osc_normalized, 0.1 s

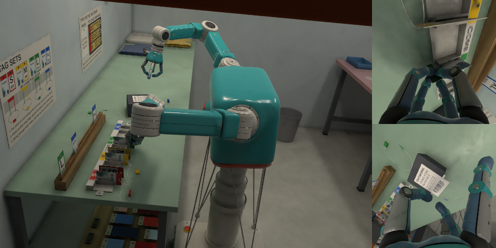R 436 -335 186, 19 16 -97, -98 0 -19, 13, tips 0 -13 111, 94 0 111, 0 13 111, -96 0 108. L 450 71 42, 41 -19 -89, 75 62 21, 4, tips 0 10 121, 8 0 122, 0 -8 123, -6 0 124. Base. Camera 227 1302 788, 0 -89 -46, -100 -5 8

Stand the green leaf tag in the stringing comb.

[0.000, 0.000, 0.000, 0.000, 0.000, 0.000, 0.79, 0.000, 0.000, 0.000, 0.000, 0.000, 0.000, 0.000, 0.000, 0.000, 0.000, 0.000, 0.000, 0.000, 0.000, 0.000, 0.000, 0.000, 0.000, 0.87, 0.000, 0.009, -0.001, 0.008, 0.000, 0.001, 0.000, -0.010, 0.001, -0.016, 0.000, 0.002, 0.000, 0.000, 0.000]
